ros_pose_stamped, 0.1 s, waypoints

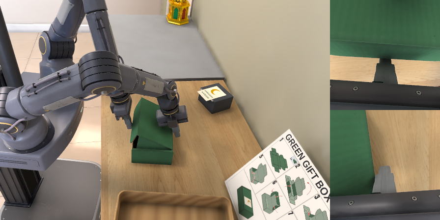R 578 -17 58, 31 2 -95, 95 6 31, 0. L 390 -18 76, 26 -5 -97, 5 -100 6, 0. Base. Camera 507 -795 842, 1 76 -65, 99 6 9
right_pose: {position: {x: 0.5783, y: -0.0171, z: 0.0578}, orientation: {x: 0.674, y: 0.722, z: 0.115, w: 0.107}}
right_gripper: {position: 0.0000}
left_pose: {position: {x: 0.3896, y: -0.0181, z: 0.0764}, orientation: {x: 0.991, y: 0.027, z: 0.129, w: 0.029}}
left_gripper: {position: 0.0000}
base: {forward: 0.0000, left: 0.0000, turn_left: 0.000}

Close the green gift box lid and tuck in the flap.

right_pose: {position: {x: 0.5762, y: -0.0172, z: 0.0611}, orientation: {x: 0.676, y: 0.721, z: 0.112, w: 0.106}}
left_pose: {position: {x: 0.3938, y: -0.0174, z: 0.0911}, orientation: {x: 0.992, y: 0.031, z: 0.122, w: 0.028}}
left_gripper: {position: 0.0002}
base: {forward: -0.0001, left: -0.0001, turn_left: 0.000}
